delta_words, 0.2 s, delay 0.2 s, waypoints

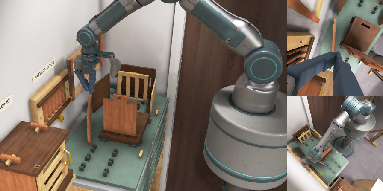R -194 703 1183, -2 100 1, 99 2 -13, 0. Base. Camera 967, 2 52 85, 100 -5 0

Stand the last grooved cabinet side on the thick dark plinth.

R left 1 down 14 away 10 ccw 4 tipright 1 open 30 B500500500
